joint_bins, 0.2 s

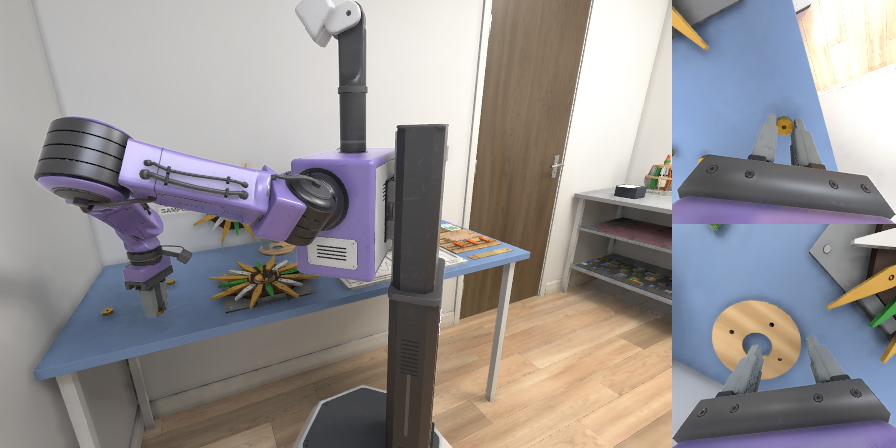R joints 97 61 71 116 -65 -91 78, 449 -239 43, 0 0 -100, -7 100 0, 62. L joints 126 49 37 112 -57 -71 80, 465 251 51, 0 1 -100, -20 98 0, 23. Torso joints 627. Base. Camera -176 722 455, 34 -89 -29, -94 -35 -2

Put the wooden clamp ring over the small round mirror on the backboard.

126 127 127 126 125 131 127 168 128 128 128 128 128 128 128 1 128 128 128 128
